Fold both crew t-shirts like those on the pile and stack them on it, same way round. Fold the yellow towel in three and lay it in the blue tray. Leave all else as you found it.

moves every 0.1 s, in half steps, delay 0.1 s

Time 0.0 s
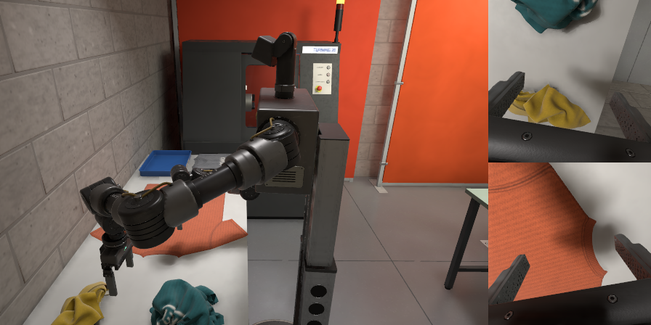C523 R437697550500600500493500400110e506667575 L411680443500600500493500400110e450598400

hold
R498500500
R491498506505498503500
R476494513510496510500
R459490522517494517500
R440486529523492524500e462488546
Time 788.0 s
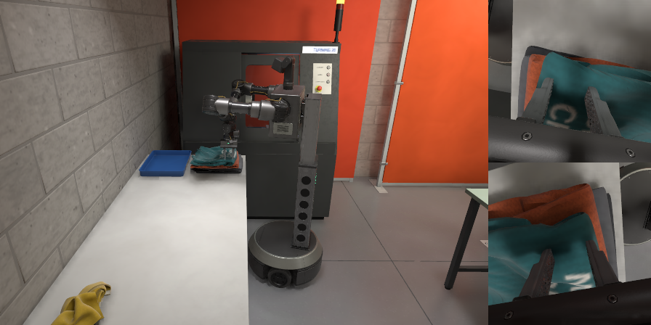C523 R478708809500600500600500500042e490608860 L476709758500600500400500500042e454607711

R498514500 L500512500
R500512500 L500512500
R500512500 L500512500
R500512500 L498514500
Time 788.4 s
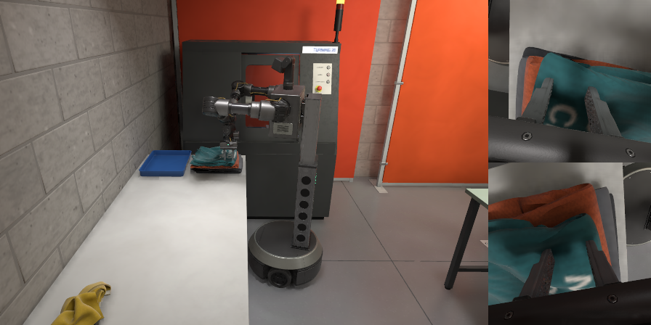C523 R478711809500600500600500500042e490611860 L476711758500600500400500500042e454609711

R498512500 L500512500
R500514500 L500512500
R500510500 L500510500
hold
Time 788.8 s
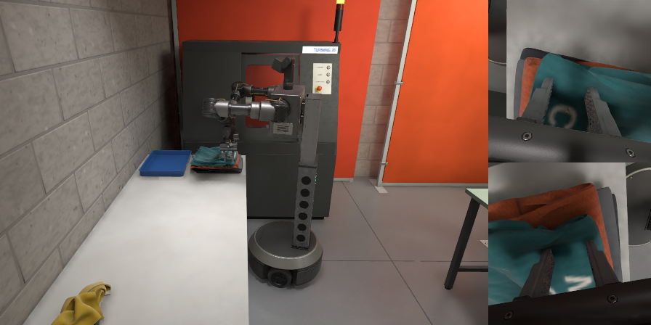C523 R478714809500600500600500500042e490613860 L476714758500600500400500500042e454612712

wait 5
R500502500
R500504500 L500502500
L500504500
hold
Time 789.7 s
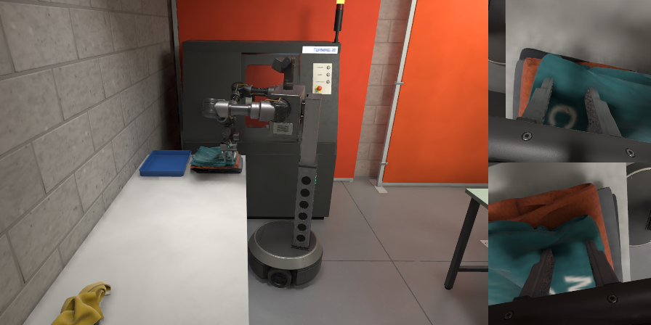C523 R478714809500600500600500500042e490613860 L476714758500600500400500500042e454612712

R500502500
R500504500 L500502500
L500504500
hold
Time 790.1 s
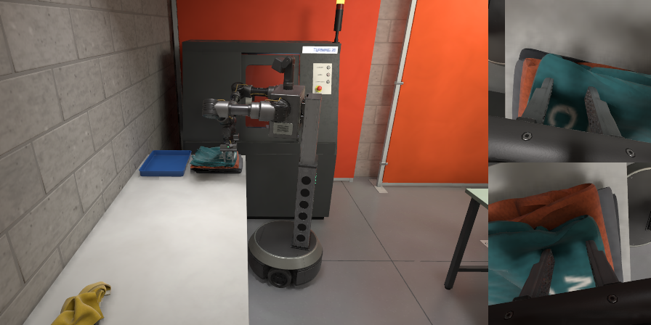C523 R478714809500600500600500500042e490613860 L476714758500600500400500500042e454612712

R500502500
R500504500 L500502500
hold
L500502500
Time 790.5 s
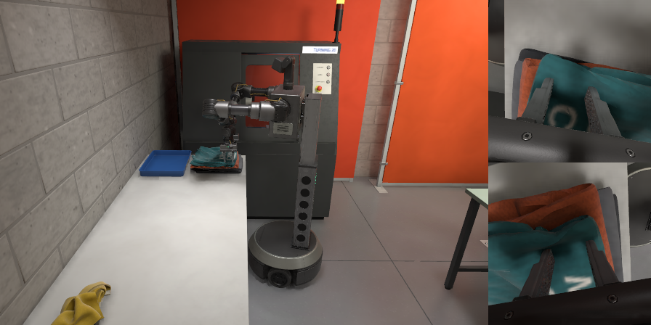C523 R478715809500600500600500500042e490614860 L476715758500600500400500500042e454613712

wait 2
L500502500
R500502500
R500504500
L500502500
L500504500
hold
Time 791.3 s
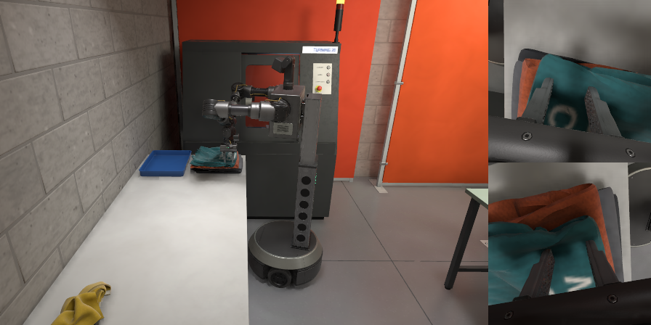C523 R478715809500600500600500500042e490614860 L476715758500600500400500500042e454613712

R500502500
R500504500 L500502500
hold
L500504500
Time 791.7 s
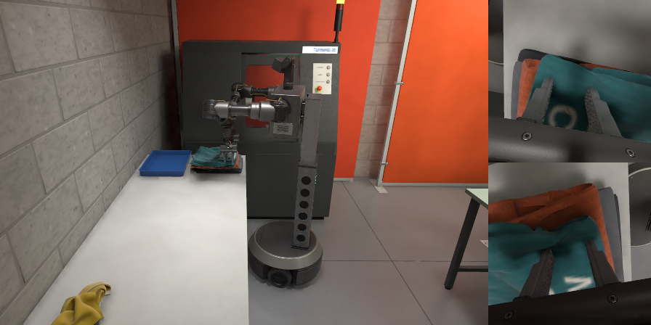C523 R478716809500600500600500500042e490614860 L476716758500600500400500500042e454613712

R500502500
R500504500
L500502500
hold
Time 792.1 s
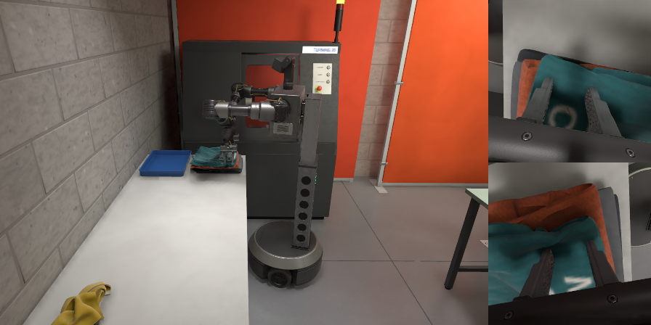C523 R478716809500600500600500500042e490615860 L476716758500600500400500500042e454614712

L500504500
R500504500
hold
hold
hold
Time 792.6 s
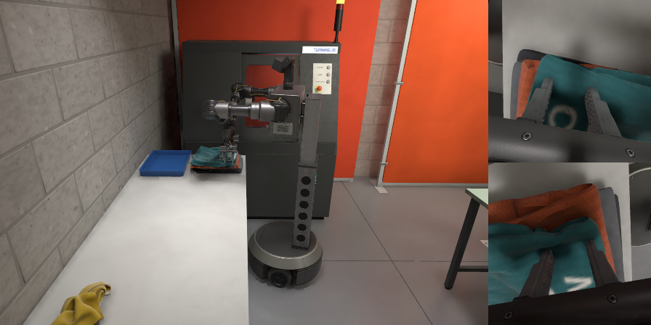C523 R478716809500600500600500500042e490615860 L476716758500600500400500500042e454614712

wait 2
R500502500500500500490 L500502500500500500490
R500502500500500500490 L500502500500500500490
R500502500500500498490 L500502500500500500490
R500504500500500498490 L500502500500500500490
R500504500500500500490 L500502500500500500490
R500502500500500500490 L500502500500500500490
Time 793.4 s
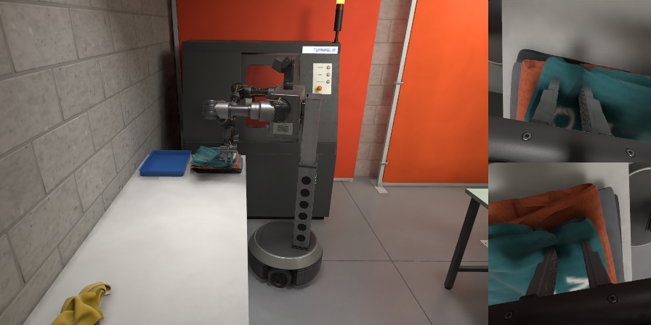C523 R478716809500600500600500500028e490615860 L476717758500600500400500500027e454614712

R500502500500500500490 L500502500500500500490
R500502500500500500491 L500504500500500500492
R500502500500500500494 L500502500500500500494
R500502500 L500502500
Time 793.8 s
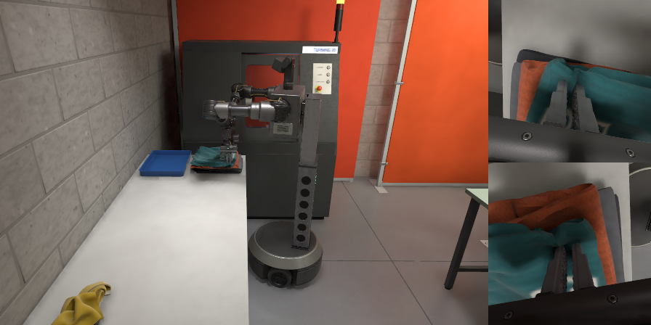C523 R478717809500600500600500500009e490615860 L476717758500600500400500500009e454614712

R500502500500500500495 L500502500
R500504500
hold
hold
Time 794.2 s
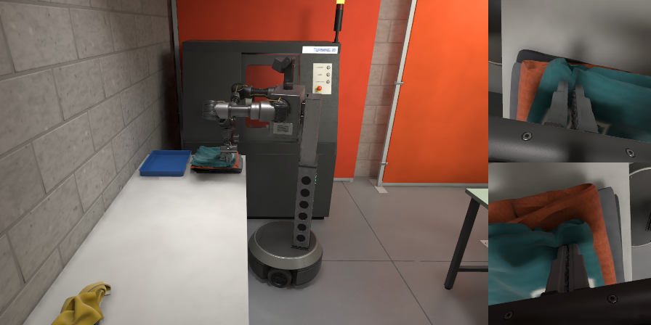C523 R478717809500600500600500500002e490615860 L476717758500600500400500500007e454615712

L500504500
hold
R498502500 L500502500
R498504500
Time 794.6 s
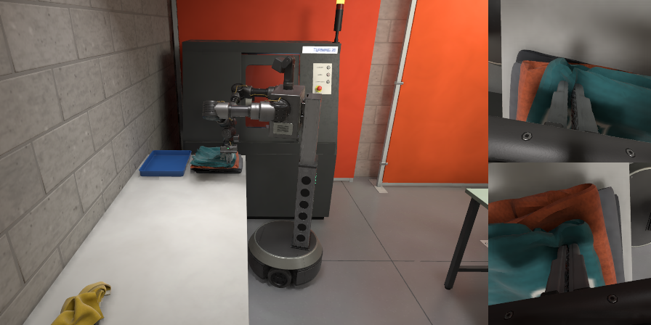C523 R478717809500600500600500500002e490616860 L476717758500600500400500500007e454615712

L500502500
hold
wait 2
R500502500 L500504500
hold
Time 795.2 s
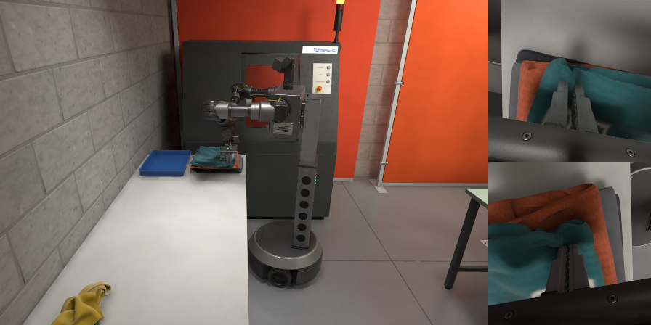C523 R478717809500600500600500500002e490616859 L476717758500600500400500500007e454615712

hold
R500504500
hold
hold
hold
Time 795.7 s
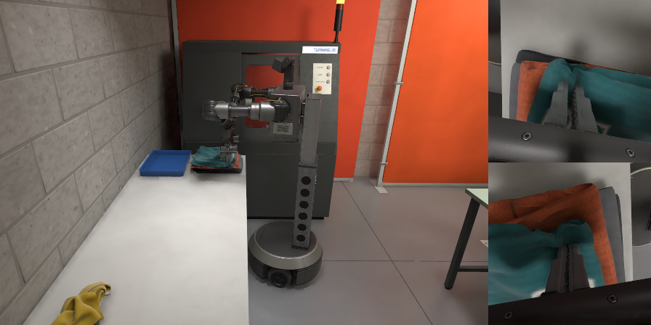C523 R478718809500600500600500500002e490616859 L476718758500600500400500500007e454615712

hold
L500504500
hold
hold
hold
R500504500
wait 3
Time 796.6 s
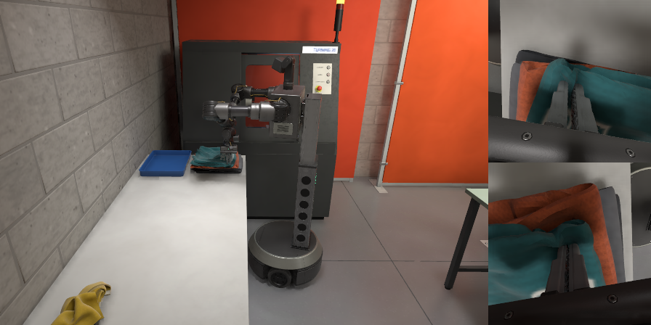C523 R478718809500600500600500500002e490616859 L476718758500600500400500500007e454615712

hold
L500504500
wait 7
R500504502
hold
hold
R498502500
hold
hold
R500504500
L500504500
hold
hold
hold
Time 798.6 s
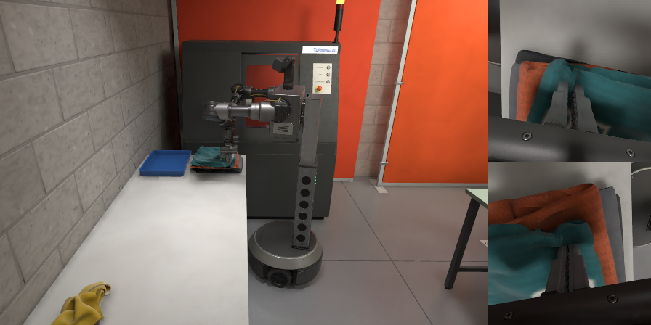C523 R478718809500600500600500500002e490616859 L476718758500600500400500500007e454616712

R500494502 L498494500
R500486502 L498486500
R498476502 L498474500
R498468500 L500466500
R498460502 L498458500498500498500
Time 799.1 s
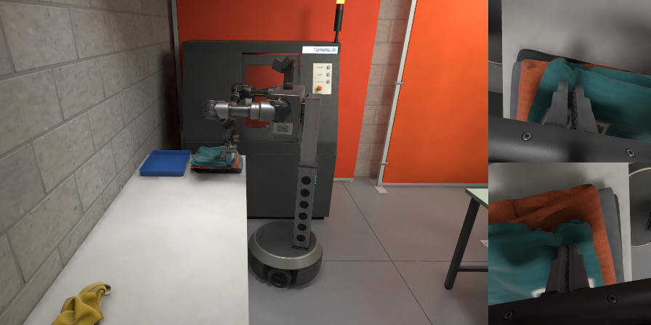C523 R478716809500600500600500500002e490615860 L476716758500600500400500500007e454614712

R498456502 L498456502
R496456503 L496454503
R496456503500498500500 L494456503
R495458505 L494458503
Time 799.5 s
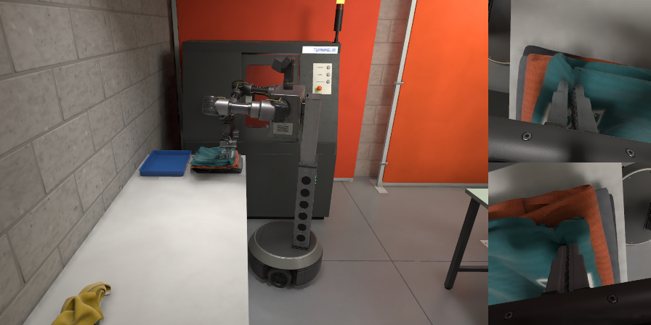C523 R478708810500600500600500500002e491609861 L476708759500600499400500500007e454607711

R493460505 L496462503
R493468503 L496468503
R494474501 L496476503e504474501
R496486501 L496486503
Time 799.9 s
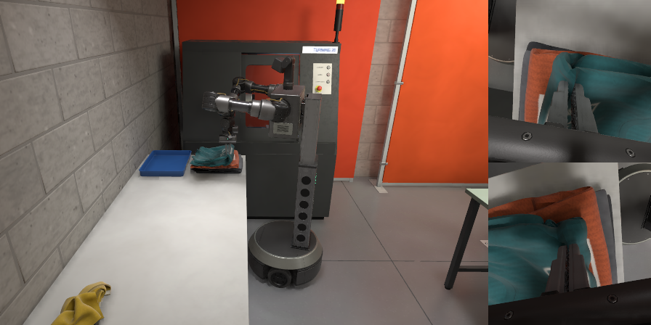C523 R476700810500600500600500500002e492604863 L475700759500600499400500500007e455601710

hold
R500500502
hold
hold
hold
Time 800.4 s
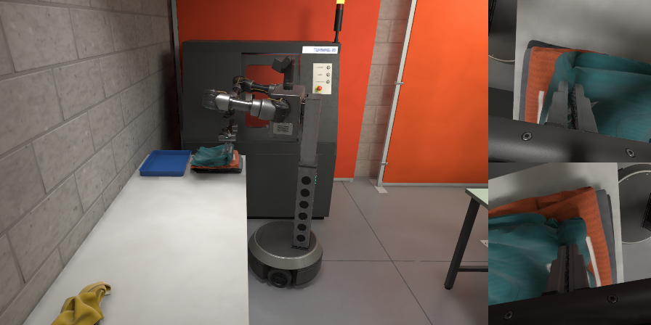C523 R476698811500600500600500500002e492602863 L474699760500600499400500500007e455599711

hold
R502500500
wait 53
R500492500e500490500 L500492500
R498486502e502482498 L498486502
R494476503 L494476503
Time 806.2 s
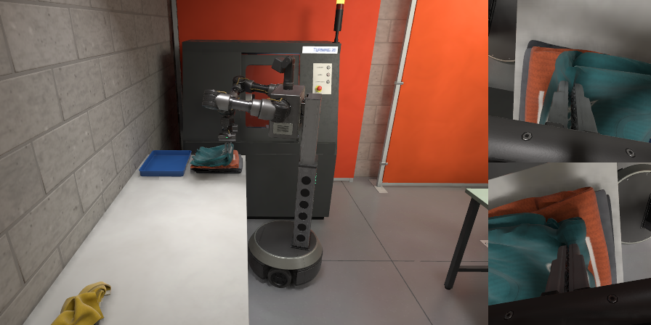C523 R476698811500600500600500500002e492602863 L474698760501600499400501500006e455599711

R493472503 L494472503502498502500
R489464504500502500500 L491464504
R487464505 L491464504
R485462505 L489462506
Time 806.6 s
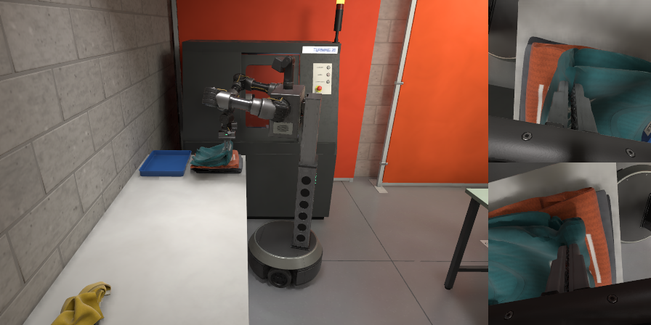C523 R475693811500600500600500500002e493597863 L473693760500600500400500499006e456595709

R485464505 L487464507
R485464505 L485464507
R483466505 L485466505
R483468505 L485468505
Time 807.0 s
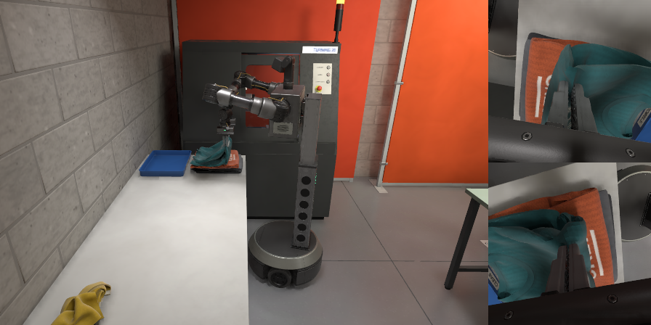C523 R472686812500600500600500500002e494593864 L470686761500600500400500499006e457590708

R483470505 L485470505
R487476505 L484476503
R489482504 L488482502
L494490501
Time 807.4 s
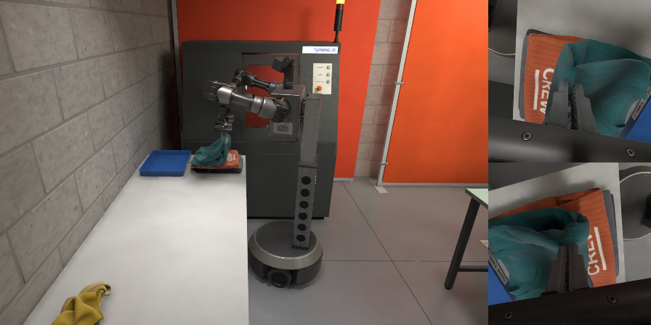C523 R469681813500600500600500500002e495589864 L467681762500600500400500499006e458586707

R496494501
hold
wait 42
L500498500500500500490
hold
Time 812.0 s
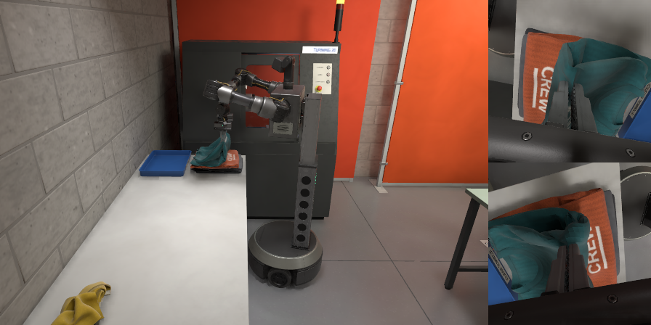C523 R468679814500600500600500500002e495588864 L467679762500600500400500499006e458585707

hold
L500500500
hold
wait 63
R498492500 L498498500
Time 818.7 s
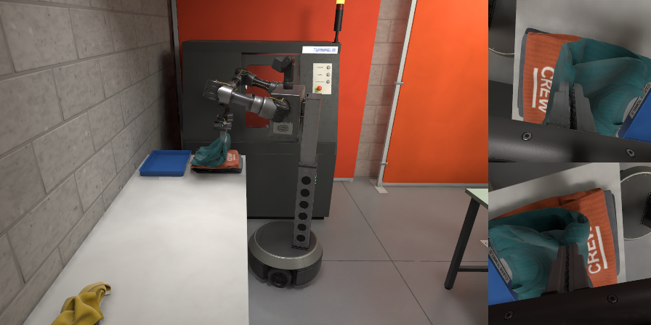C523 R468679814500600500600500500002e495588864 L466679762500600500400500499005e458585707

R494486501 L496494501
R490480502500500502500 L496492501
R490480502 L496492501500502500500
R490480502 L496494501
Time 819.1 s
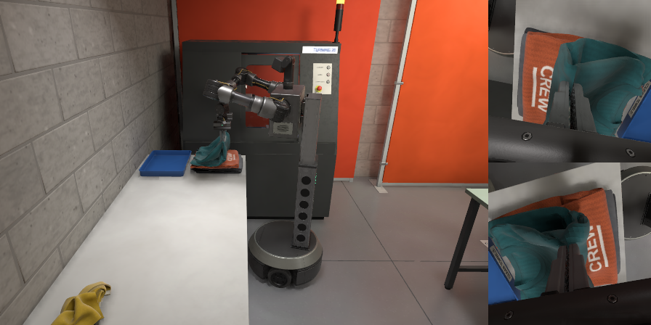C523 R466677814500600500600500500002e495587863 L466678763500600500400500499005e459585707

R490480502 L496494501
R490480502e507476493 L496494501
R492480501e509470492 L496492501
R494486501
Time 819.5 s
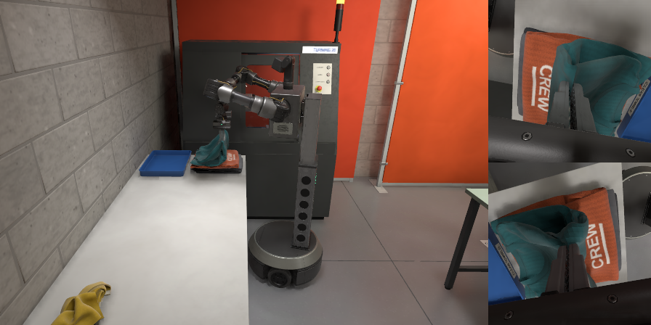C523 R464673814500600500600500500002e496584863 L465677763500600500400500500005e459584707

hold
hold
hold
hold
hold
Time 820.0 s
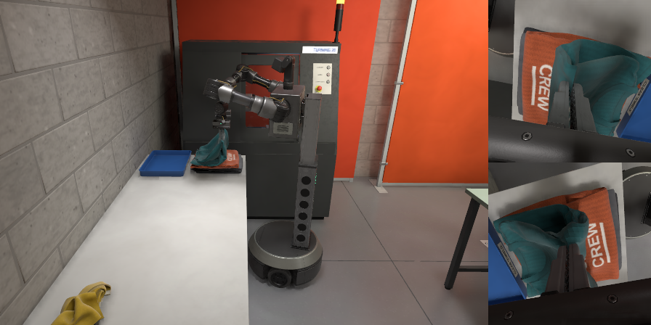C523 R464672814500600500600500500002e497581862 L465677763500600500400500500005e459584706

hold
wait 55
R504506501 L502504502
R508512500500500498500 L504510501500500498500
R513522502499498496500 L508518500
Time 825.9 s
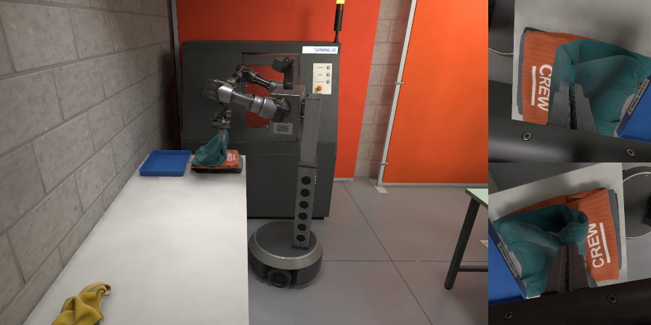C523 R464673814500600500600500500002e497582862 L465677763500600500400500500005e459584707

R513528504 L511524502499500496500
R515532503501500496500 L511528502499500496500e496514509
R517534503501500494500 L513530502501500494500
R516536501501500494500 L512530500501500494500
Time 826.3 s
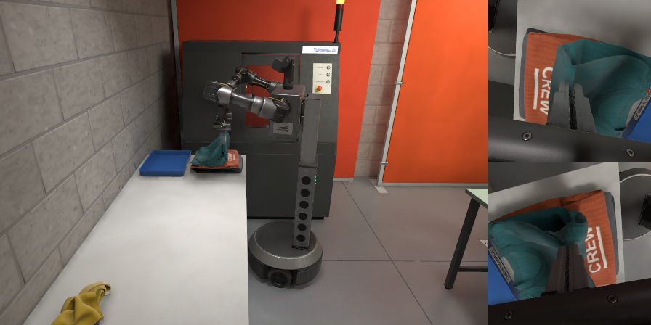C523 R467678815503600500600497500002e496585863 L467682763503600500400503500005e458587708

R516538501499500494500 L512532500501500494500
R516538499499500494500 L510532500499500494500
R514538499499500494500 L513532502499500494500
R514538499501500494500 L513532502501500494500
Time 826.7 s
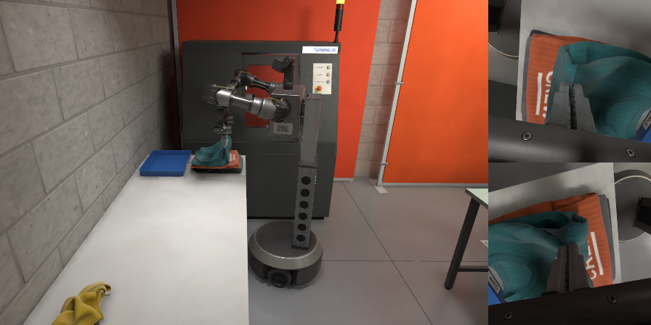C523 R470685815507600500600493500002e494590863 L469688763507600500400507500005e457591709

R514538501500500492500 L513532502501500494500
R514536499500500492500 L512530500500500492500
R512532500 L510528500
R508526500499500496500 L508522500501500494500
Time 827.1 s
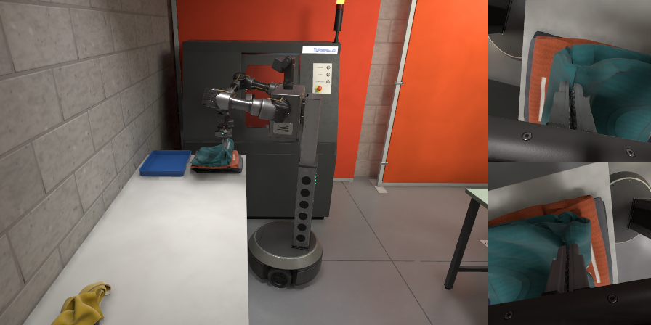C523 R472692815512599500599488500002e493596862 L471694763512599500401512500005e456597709

R506520501499500496500 L506516501
R504512499 L504508499
L502504500
R502500500
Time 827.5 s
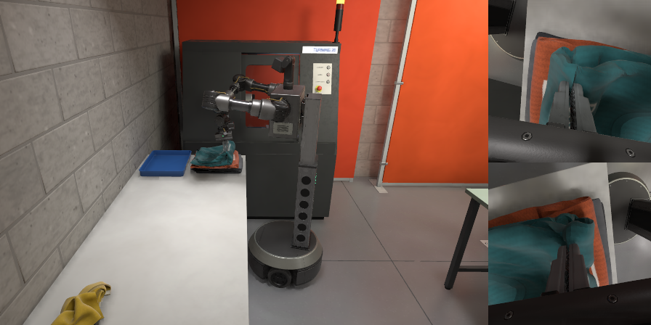C523 R473696815514599500599486500002e492599862 L472697764514599500401514500005e455600709

hold
hold
hold
hold
hold
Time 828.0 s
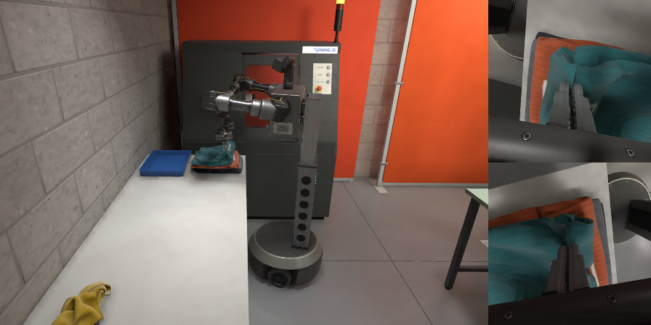C523 R474696815514599500599486500002e492599862 L472697764514599500401514500005e455600709

hold
R502504500502500498500 L504504499500500498500
R504512501501500496500 L506510499499500496500
R508520500501500494500e497506493 L508518500499500492500
R508524500500500492500e495514495 L508522500500500492500
R508526500500500490500e494516489 L508526500500500490500
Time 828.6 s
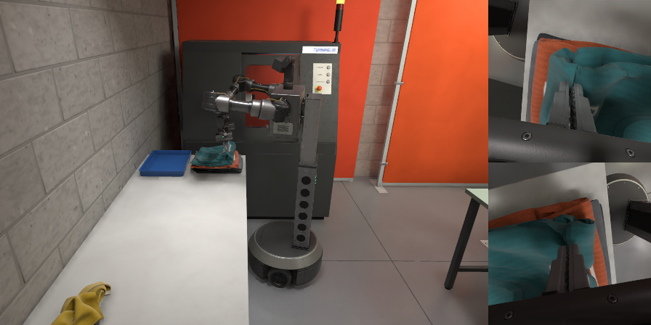C523 R474698815516599500599484500002e492601861 L473699763516599500401516500005e455602710

R508530500500500490500 L506528499500500490500
R504532501500500492500 L504530499500500490500
R502532500500500492500 L502530500
R498530500 L498528500499500496500
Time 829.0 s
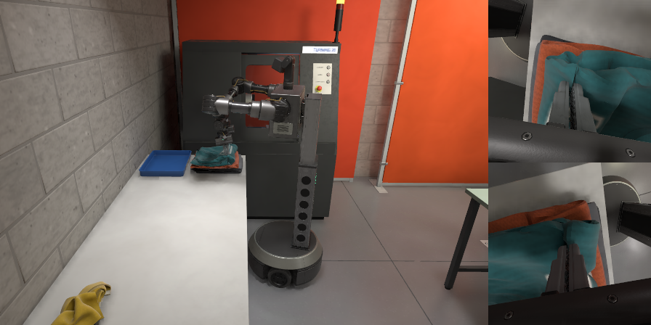C523 R476703815522598500598478500002e490604859 L474704764522597500403522500005e454607710

R498528500499500496500 L496524501499500496500
R496522501 L496520501499500496500
R496516501500500498500 L496514501
R498510498 L498508500500500498500
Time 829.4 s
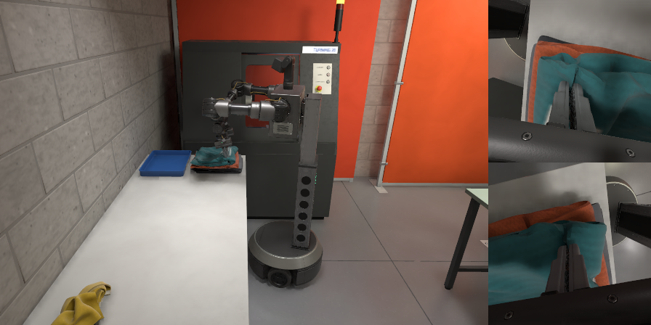C523 R475709815525597500597475500002e489609857 L474709764525597499403525500005e454611710

L500504498
hold
hold
hold
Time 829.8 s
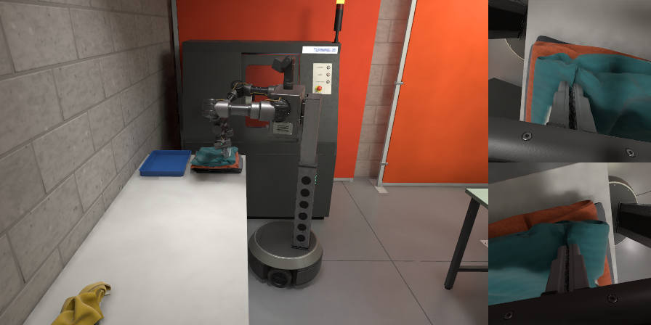C523 R475710815525597500597475500002e489610856 L473710763526597499403526500005e454612711

hold
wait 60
R500504500501500504500 L500504500501500506500
R500510500500500512500 L500508500501500514500e499494504
R502512500499500516500 L500512500501500518500e502494510
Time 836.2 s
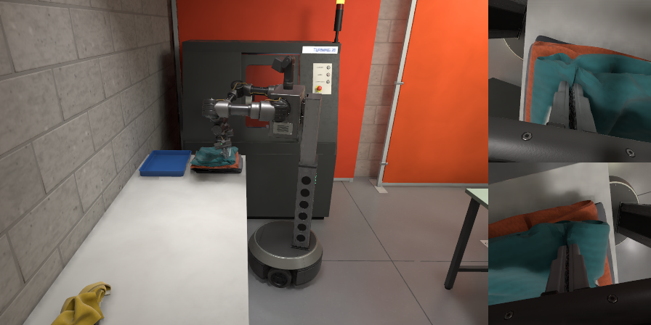C523 R475710815524597500597476500002e489610856 L473710763524597500403524500005e454612711

R502512500499500516500 L500512502501500518500
R500512502499500516500 L500512502501500518500
R500512500499500516500 L500510500501502516500
L500508500500502512500
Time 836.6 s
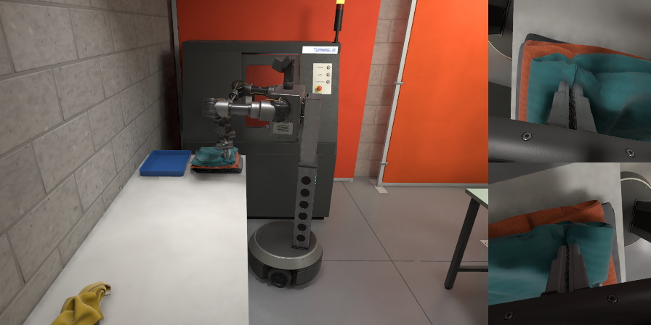C523 R475713815513599500599487500002e490611860 L473713764512599500401512500005e454611712

hold
R500500500500500502500
hold
hold
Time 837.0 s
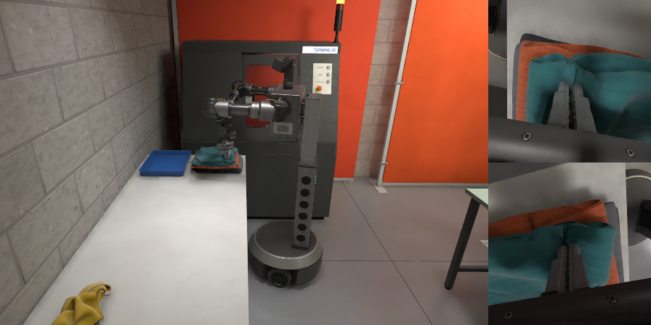C523 R475713815509600500600491500002e491611861 L473713764509600500400509501005e454612713

hold
R506502501500500502540 L506500499500500502540
R510502500501500504540 L512500500499498504540
R514502501499500506540 L516502499499498506540
R514500501500500508527 L516502501499500506527
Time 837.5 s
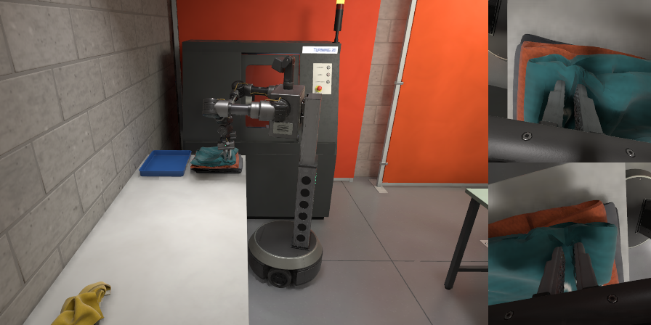C523 R476713815508600500600492500021e491611862 L474713764508600500400508500021e454612714

R516502501 L516502499499500506500
R516502499501500506500 L516500501499500506500
R516502499501500506500 L514500499500500508500
R514502499500500508500 L514500499
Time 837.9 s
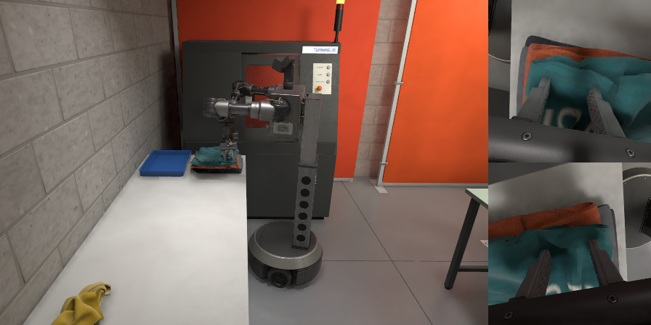C523 R479714815504600500600496500048e491611864 L477714764503600500400503500048e454612716

L510500500501500504500
hold
R502500500
hold
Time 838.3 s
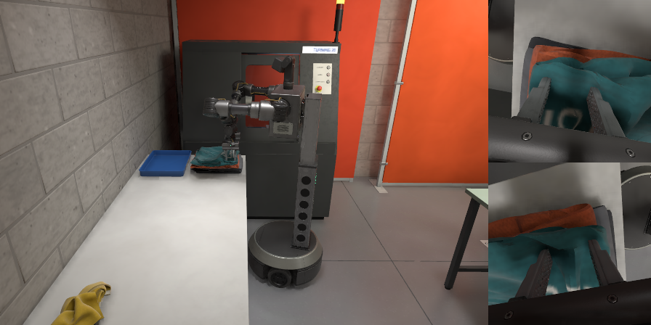C523 R480714815500600500600500500048e492612865 L479714764500600500400500500048e455612718

hold
R500500500 L500500500
hold
R502494500 L502494500
R504484499 L504484499
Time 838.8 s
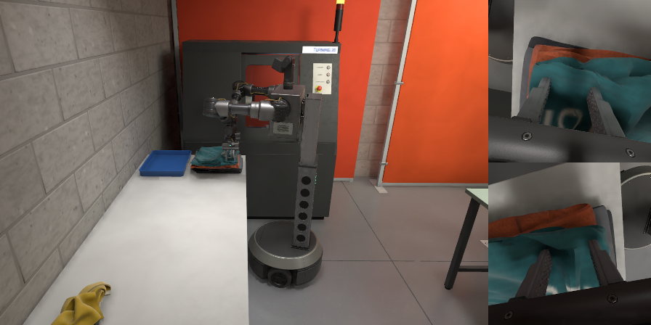C523 R480714815500600500600500500048e492612865 L479714764500600500400500500048e455612718

R506468499502500500500 L506470499
R506454501 L506456499
R504442499e505450503 L504444497
R500436502e509444504 L501438494
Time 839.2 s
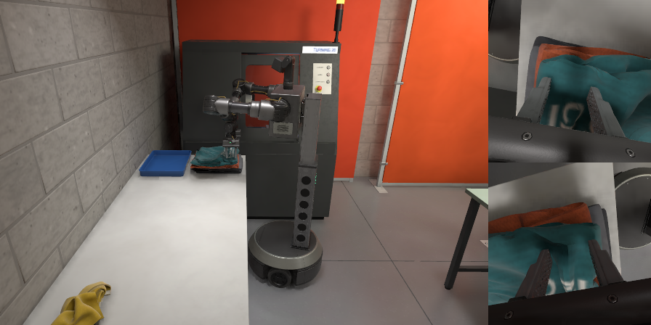C523 R481707815500600500600500500048e492608865 L480708763500600500400500500048e455608717

R497432505 L498434490
R493432507 L494434489e508438480
R490434510 L489434486
R488440510 L489438484
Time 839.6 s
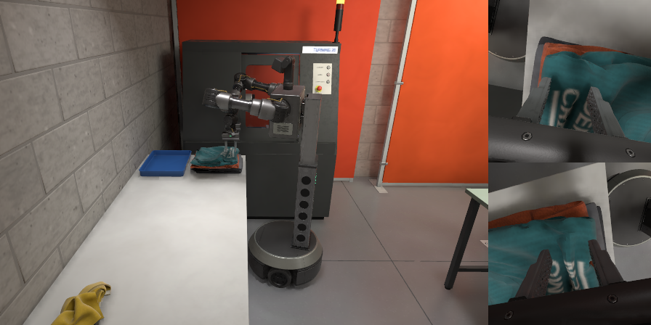C523 R481695816500600501600500500048e494597867 L479695762500600500400500500048e456598714

R488448510 L487446484
R488458510 L487458484
R489472508 L490474488
L495486495
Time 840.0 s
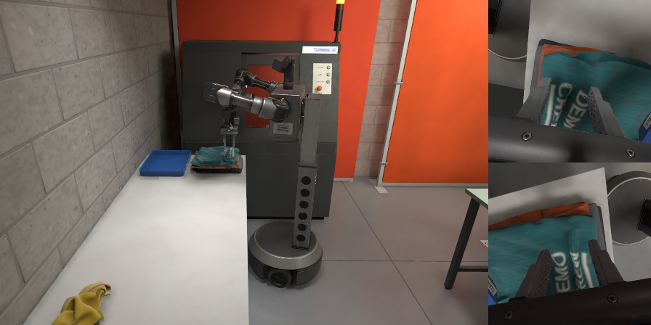C523 R478685818500600501600500500048e497590869 L477685759500600500400500500048e457589708

hold
R500500500
hold
R502502500500500500492 L502502500500500500492
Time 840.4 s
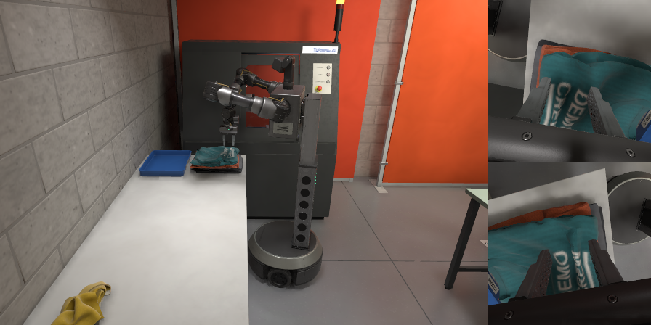C523 R478684818500600501600500500048e497589869 L476684758500600500400500500048e458587707

R506508497 L507510503
R511520496 L511520506
R519532492 L519532513
R525542491 L525542514
